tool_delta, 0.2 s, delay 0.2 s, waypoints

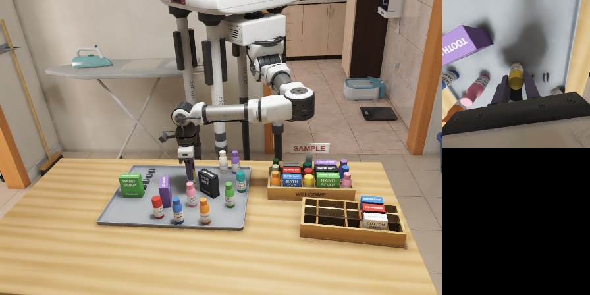R -156 692 1074, 0 100 -1, 7 1 100, 29. Base. Camera 759, -4 49 87, 100 7 0

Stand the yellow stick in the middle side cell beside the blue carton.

R500500479500500499491 B500500500
